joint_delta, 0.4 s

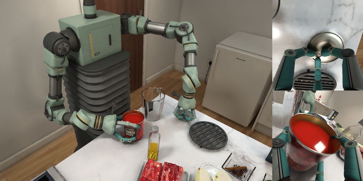R joints -5 15 3 122 -133 65 -151, 466 -133 67, 69 69 -25, 71 -71 -1, 101, tips 0 -82 145, 37 30 148, -33 33 148. L joints 95 20 -128 78 -94 65 149, 564 151 5, 0 0 -100, -41 91 0, 18, tips 0 18 132, 13 -8 134, -15 -8 134. Torso joints 469. Camera 946 -629 764, -56 60 -57, 72 69 0

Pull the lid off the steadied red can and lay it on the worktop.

R498499498499501497493486t500535507i483469493m508474496 L496499500496499497499503t500502500i502499500m498499500
